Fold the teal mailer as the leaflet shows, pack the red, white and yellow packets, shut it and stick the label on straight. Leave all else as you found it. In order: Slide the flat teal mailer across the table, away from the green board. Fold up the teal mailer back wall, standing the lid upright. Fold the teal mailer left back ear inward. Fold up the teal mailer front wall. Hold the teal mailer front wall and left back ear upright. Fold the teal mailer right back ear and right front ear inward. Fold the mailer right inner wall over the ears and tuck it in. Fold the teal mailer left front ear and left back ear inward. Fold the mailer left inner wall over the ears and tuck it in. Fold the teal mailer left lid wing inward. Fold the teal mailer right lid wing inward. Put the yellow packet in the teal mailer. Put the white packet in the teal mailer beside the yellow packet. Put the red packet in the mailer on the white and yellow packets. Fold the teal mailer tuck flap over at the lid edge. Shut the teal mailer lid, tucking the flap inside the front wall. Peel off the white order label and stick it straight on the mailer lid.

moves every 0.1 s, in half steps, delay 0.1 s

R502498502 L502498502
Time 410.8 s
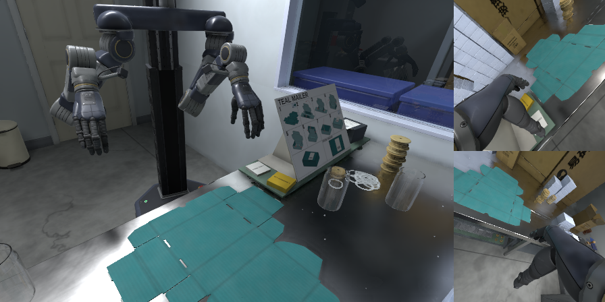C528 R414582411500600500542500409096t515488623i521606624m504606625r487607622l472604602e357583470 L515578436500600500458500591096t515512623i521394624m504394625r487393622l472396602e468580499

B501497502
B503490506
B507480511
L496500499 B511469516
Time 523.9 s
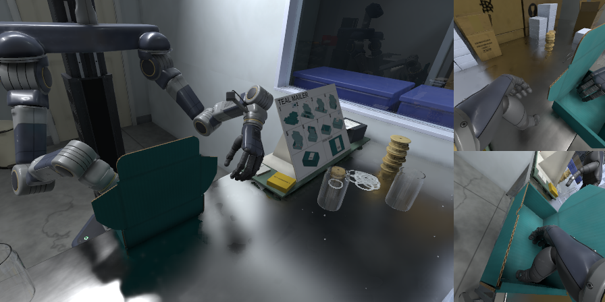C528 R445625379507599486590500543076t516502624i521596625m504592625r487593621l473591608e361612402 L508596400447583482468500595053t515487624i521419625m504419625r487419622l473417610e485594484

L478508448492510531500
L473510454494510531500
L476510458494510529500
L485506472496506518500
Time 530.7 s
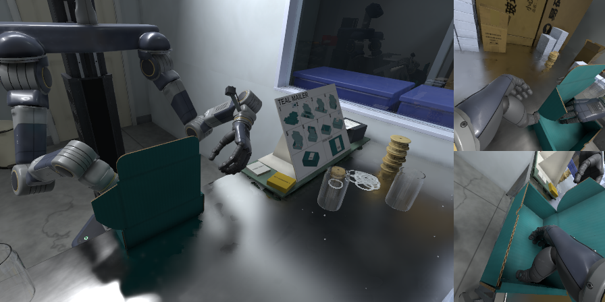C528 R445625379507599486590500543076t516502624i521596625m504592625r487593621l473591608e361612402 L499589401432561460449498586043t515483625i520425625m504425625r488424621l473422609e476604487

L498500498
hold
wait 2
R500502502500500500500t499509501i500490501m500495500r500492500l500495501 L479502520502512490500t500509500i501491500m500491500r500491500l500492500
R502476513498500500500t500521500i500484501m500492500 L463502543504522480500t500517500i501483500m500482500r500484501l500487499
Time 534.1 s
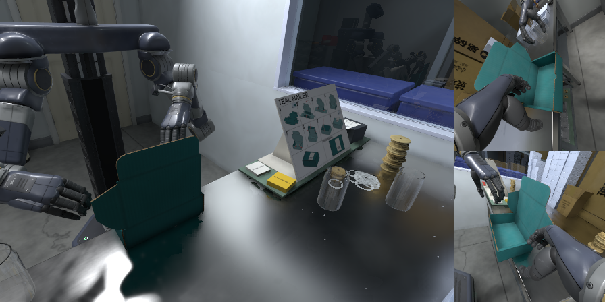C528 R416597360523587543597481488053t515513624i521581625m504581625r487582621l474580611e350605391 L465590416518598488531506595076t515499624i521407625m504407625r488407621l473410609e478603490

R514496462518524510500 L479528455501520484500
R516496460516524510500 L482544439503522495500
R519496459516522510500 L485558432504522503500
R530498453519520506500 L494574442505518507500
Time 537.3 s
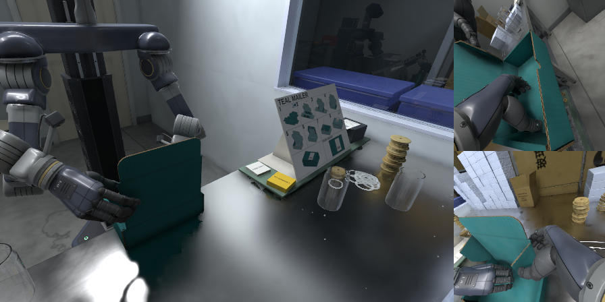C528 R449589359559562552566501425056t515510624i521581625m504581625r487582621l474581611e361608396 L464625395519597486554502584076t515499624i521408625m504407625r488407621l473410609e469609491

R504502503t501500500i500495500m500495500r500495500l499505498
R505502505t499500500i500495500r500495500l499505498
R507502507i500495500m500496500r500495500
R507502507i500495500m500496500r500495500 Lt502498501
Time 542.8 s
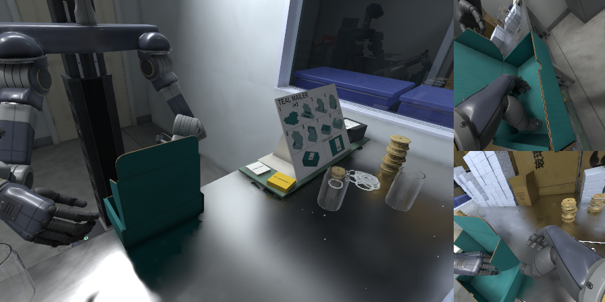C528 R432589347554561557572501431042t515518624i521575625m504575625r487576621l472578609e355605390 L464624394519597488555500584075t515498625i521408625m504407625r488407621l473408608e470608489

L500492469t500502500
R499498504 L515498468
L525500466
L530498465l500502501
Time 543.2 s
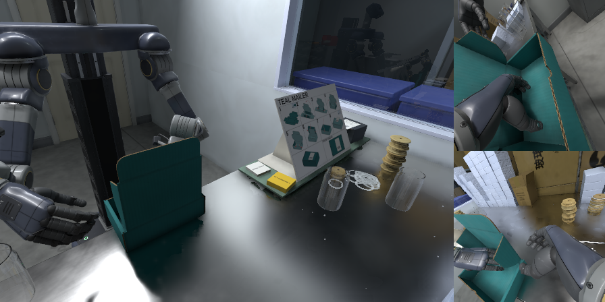C528 R432589347554561557572501431042t515518624i521575625m504575625r487576621l472578609e355605390 L464623387519597488555500584080t515501624i521406625m504406625r488405621l472404607e473604483

L530498465l500499500
L527500469
L516500481l500499500
hold
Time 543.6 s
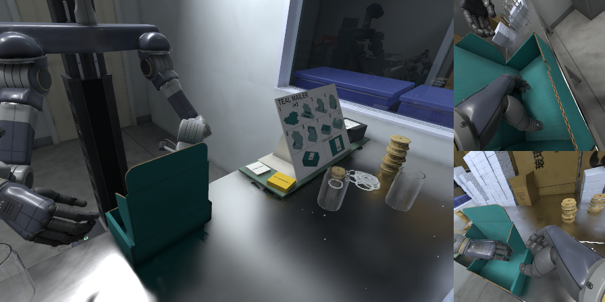C528 R432589347554561557572501431042t515518624i521575625m504575625r487576621l472578609e355605390 L471623379519598488555500584080t515501624i521406625m504406625r488405621l473404607e476600477

hold
hold
hold
hold
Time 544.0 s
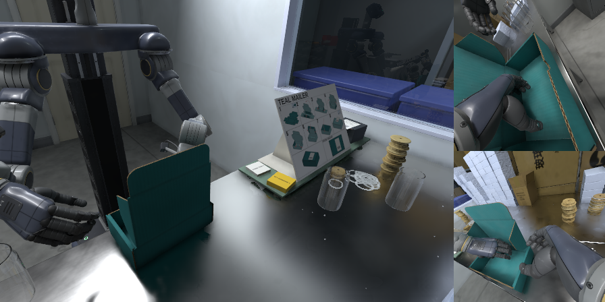C528 R432589347554561557572501431042t515518624i521575625m504575625r487576621l472578609e355605390 L471623379519597488555500584080t515501624i521406625m504406625r488405621l473404607e476599477

L499498506
hold
hold
hold
L489462524500490500500t500503500i500497500m500496500r500496500l500498499
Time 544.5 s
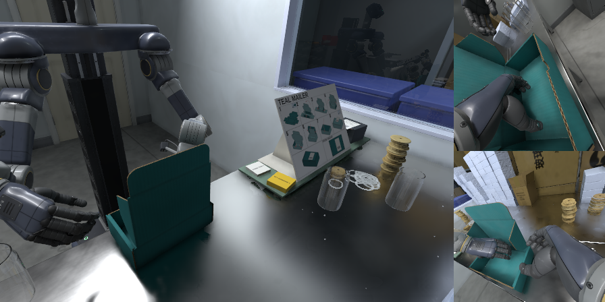C528 R432589347554561557572501431042t515518624i521575625m504575625r487576621l472578609e355605390 L471623379519597488555500584080t515501624i521406625m504406625r488405621l473404607e476599477

L477424544498480498500
L471414551497472493500
L471420553495468493500
L484440556495468503500
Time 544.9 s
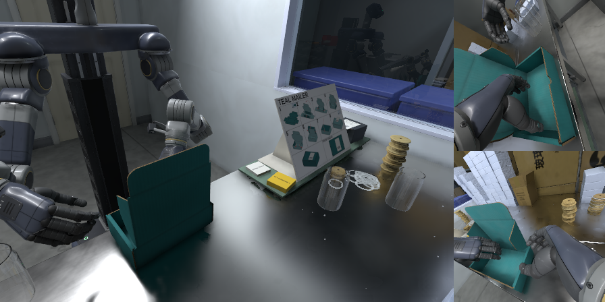C528 R432589347554561557572501431042t515518624i521575625m504575625r487576621l472578609e355605390 L466608388524597489540500592086t515504624i521403625m504402625r488402622l473402606e476600479

L498460559493468513500
L506470560492468517500
L508470559492470517500
L515472558495470515500
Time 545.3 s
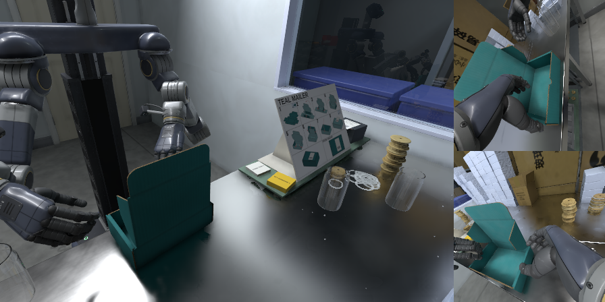C528 R432589347554561557572501431042t515518624i521575625m504575625r487576621l472578609e355605390 L465599400517598489516509598087t515504624i521403625m504402625r488401622l473402606e474604484

L525478558499470516500
L540486555505470515500
L554490554511470515500
L562490556513468515500e522488513
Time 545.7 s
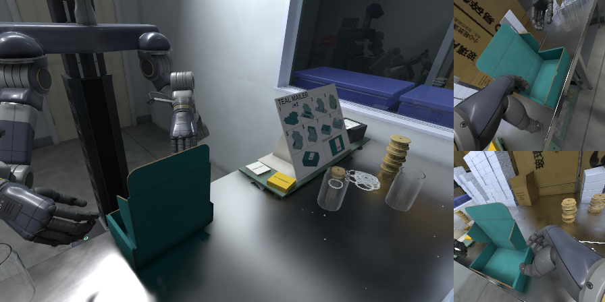C528 R432589347554561557572501431042t515518624i521575625m504575625r487576621l472578609e355605390 L472594413508599492492509599087t515504624i521403625m504402625r488401622l473402606e472607489

L565492550512468513500e524486513
L577496530509472506500
L590498508506474499500
L597500497503474496500
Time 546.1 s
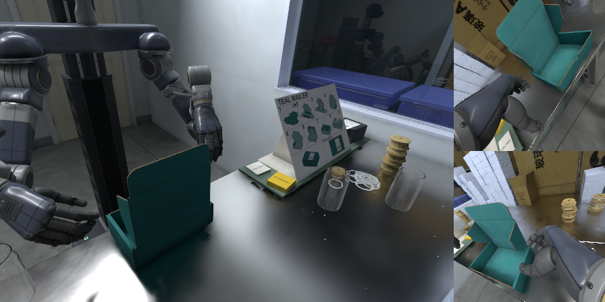C528 R432589347554561557572501431042t515518624i521575625m504575625r487576621l472578609e355605390 L488593422501600501469500595087t515504624i521403625m504402625r488401622l473402606e477604492

L601500494501472496500
L601500494503472495500
L599500494503474495500
L600500492501474494500
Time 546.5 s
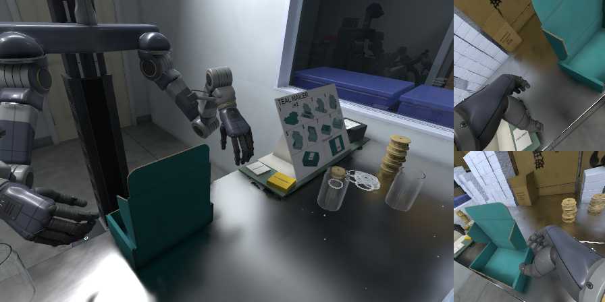C528 R432589347554561557572501431042t515518624i521575625m504575625r487576621l472578609e355605390 L511594421503600504449498586087t515504624i521403625m504402625r488401622l473402606e482600491

L600502492501474494500
L599504494501474494500
L597508495501474494500
L592526501501478494500e516480499
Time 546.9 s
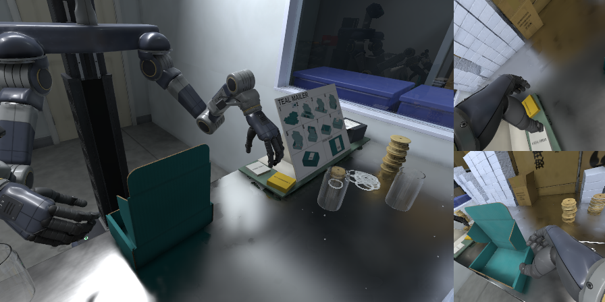C528 R432589347554561557572501431042t515518624i521575625m504575625r487576621l472578609e355605390 L533595419505600506433499574087t515504624i521403625m504402625r488401622l473402606e487594489

L582546509501482494500
L562568517501488496500
L537580520
L514554513
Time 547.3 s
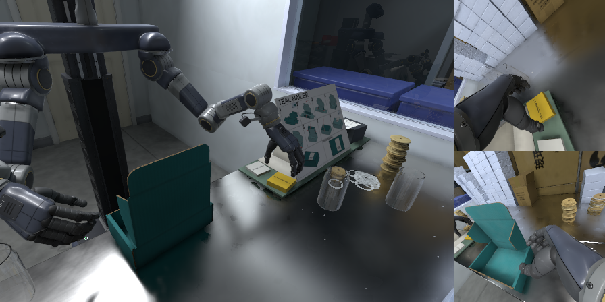C528 R432589347554561557572501431042t515518624i521575625m504575625r487576621l472578609e355605390 L550606422506599508425499566087t515504624i521403625m504402625r488401622l473402606e489592490

L501518504
hold
hold
hold
hold
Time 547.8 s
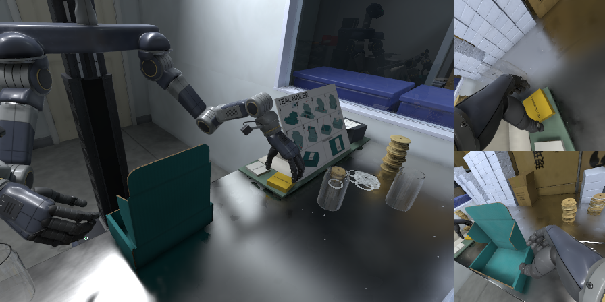C528 R432589347554561557572501431042t515518624i521575625m504575625r487576621l472578609e355605390 L551611423507599508425500566087t515504624i521403625m504402625r488401622l473402606e487595492

L498498500
L498496500
hold
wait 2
L496522499500496500500
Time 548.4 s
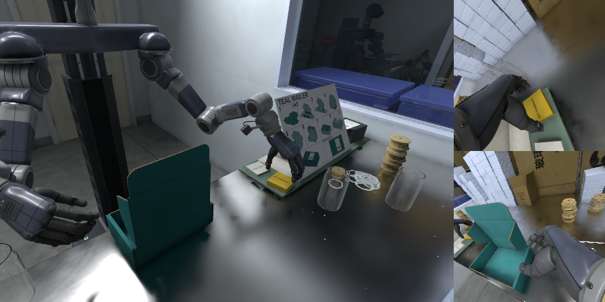C528 R432589347554561557572501431042t515518624i521575625m504575625r487576621l472578609e355605390 L551611422507599508425500566087t515504624i521403625m504402625r488401622l473402606e487595492

L494546499500494500500
L496548499
L498536500
L500518502
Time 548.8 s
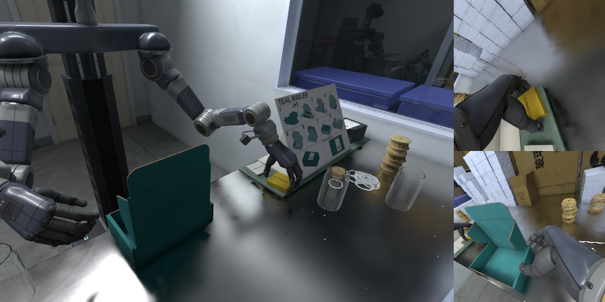C528 R432589347554561557572501431042t515518624i521575625m504575625r487576621l472578609e355605390 L550619422506599508423500564087t515504624i521403625m504402625r488401622l473402606e484598492

hold
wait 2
Lt500492500i500510500m500509500r500509500l500503502
Lt500488500i500513500m500512500r500512500l500506503
Lt500489500i500506500m500512500r500511500l500509503
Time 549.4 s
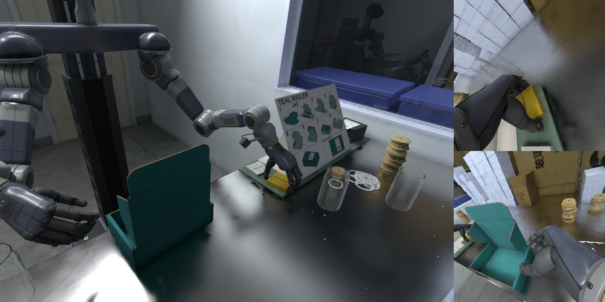C528 R432589347554561557572501431042t515518624i521575625m504575625r487576621l472578609e355605390 L550621422506599508423500564082t515502625i521405625m504404625r488404622l473402606e483599493

Lt500502500i500501500m500505500l500504502
Lt500496500i500504500m500499500r499500500l500506501
Lt500490500i500506500m501499500r500501500
Lt500489500
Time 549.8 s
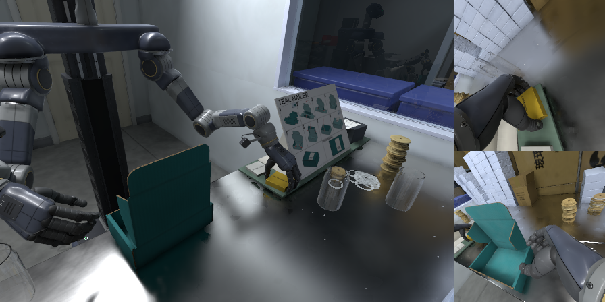C528 R432589347554561557572501431042t515518624i521575625m504575625r487576621l472578609e355605390 L550621422507599508423500564072t515499624i521412625m504412625r487412622l473411609e483599493

Lt500489500i500506500m500503500r501501500l500502500
hold
hold
Lt499491501
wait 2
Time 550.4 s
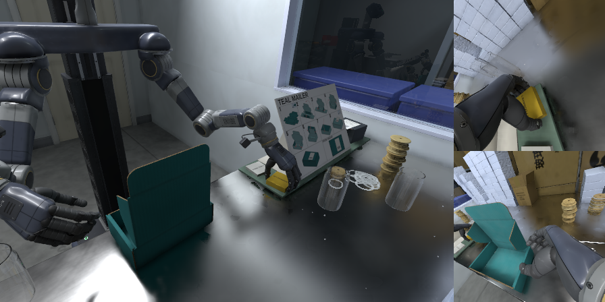C528 R432589347554561557572501431042t515518624i521575625m504575625r487576621l472578609e355605390 L550621422507599508423500564070t515496624i521412625m504411625r488411622l473416609e483599493

hold
hold
L498474502
L498446500
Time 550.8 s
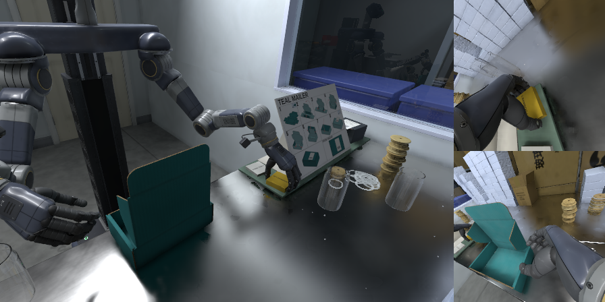C528 R432589347554561557572501431042t515518624i521575625m504575625r487576621l472578609e355605390 L550621422506599508423499564070t515497625i521413625m504412625r488411622l473416609e483599493

L491422494
L482410488e528462481
L463416482e522468480
L443432480e509480477
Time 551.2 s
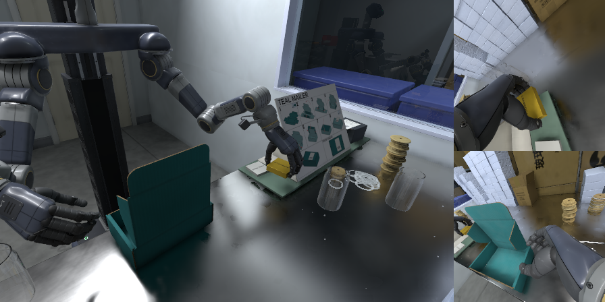C528 R432589347554561557572501431042t515518624i521575625m504575625r487576621l472578609e355605390 L548603420507599508423500564070t515497625i521413625m504412625r488411622l473416609e488593490

L423450478e496494479
L410466481
L401484496500504500500t501490500r500501500
L400496510
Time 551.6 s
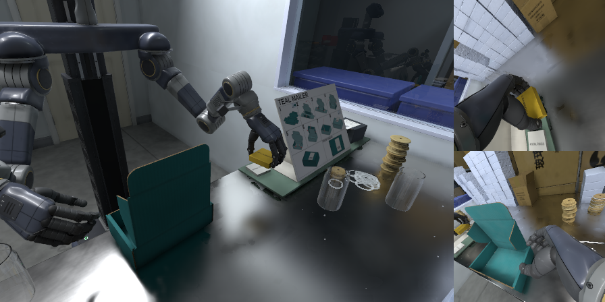C528 R432589347554561557572501431042t515518624i521575625m504575625r487576621l472578609e355605390 L530594415507599508424500564070t515497625i521413625m504412625r488411622l473416609e488591486

L399502516502504500500
L399502516502506502500
L399502516500506502500
L401502516
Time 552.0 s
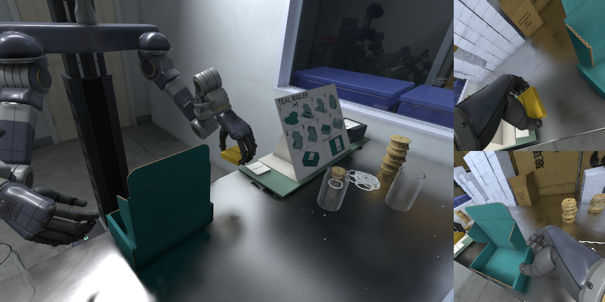C528 R432589347554561557572501431042t515518624i521575625m504575625r487576621l472578609e355605390 L507594418507599507426500567069t515496625i521412625m504412625r488411622l473416609e482598486

L417502516502504500500e485512495
L432502511
L439500508500504502500e515490505
L433500496e556454514
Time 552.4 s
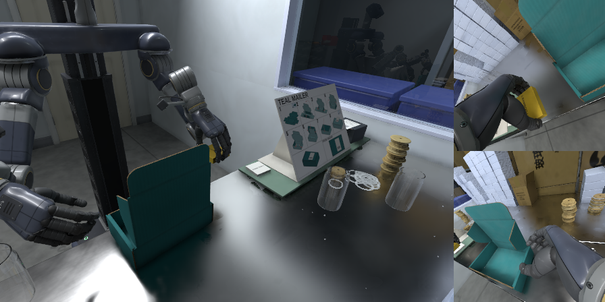C528 R432589347554561557572501431042t515518624i521575625m504575625r487576621l472578609e355605390 L490594420508599507428500569069t515496625i521412625m504412625r488411622l473416609e477602485

L424502484502502500500e572426498
L421504465502502500500e548428465
L424504443e511450437
L427504430500502502500e489460422
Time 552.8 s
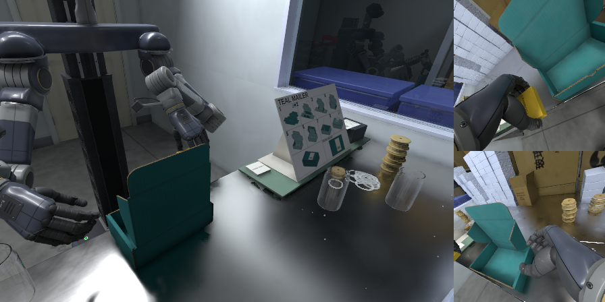C528 R432589347554561557572501431042t515518624i521575625m504575625r487576621l472578609e355605390 L473595414508599508429500570069t515496625i521412625m504412625r488411622l473416609e489589483

L427502428e475468421
L429502428e462476425
L431502429498502500500t499491500e455478430
L447506422e458480438
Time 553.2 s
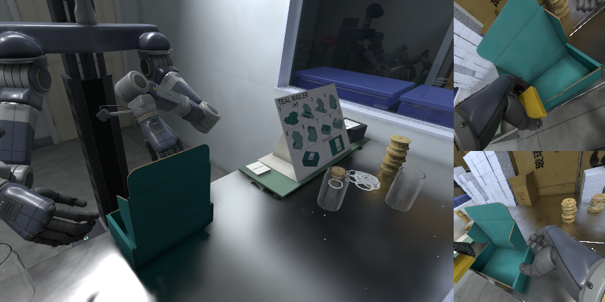C528 R432589347554561557572501431042t515518624i521575625m504575625r487576621l472578609e355605390 L458596398508599508430500571069t515496625i521412625m504412625r488411622l473416609e484582465

L467512412500502502500e460478447
L481516406e461476453
L485516405498500500500e456474454
L491532423e464486468
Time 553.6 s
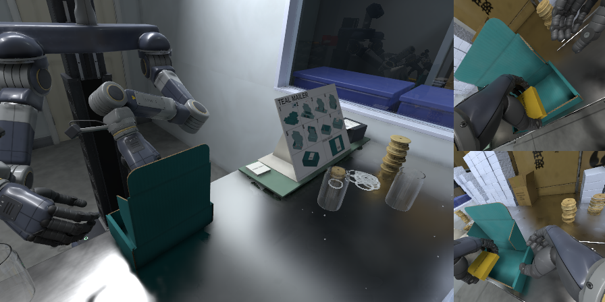C528 R432589347554561557572501431042t515518624i521575625m504575625r487576621l472578609e355605390 L450599377507599509430499572070t515497625i521413625m504412625r488411622l473416609e474576452

L505554448
L512564470
L513566486e487534512
L511562494
